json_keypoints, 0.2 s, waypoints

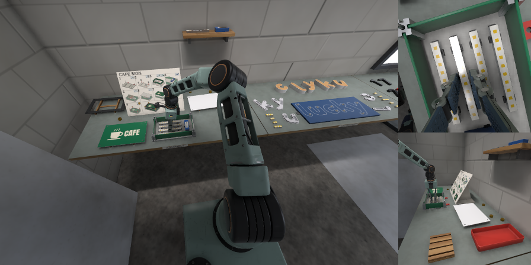R 601 228 32, 0 20 -98, 100 1 0, 21. Base. Head -8 50. Camera -5 124 690, 63 -9 -77, -15 -99 0
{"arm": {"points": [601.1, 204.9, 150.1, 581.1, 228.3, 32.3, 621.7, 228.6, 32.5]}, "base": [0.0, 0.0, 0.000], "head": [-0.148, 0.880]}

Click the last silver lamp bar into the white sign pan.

{"arm": {"points": [601.5, 204.9, 148.9, 577.4, 228.0, 31.2, 625.0, 228.4, 31.2]}, "base": [0.1, 0.1, 0.000]}
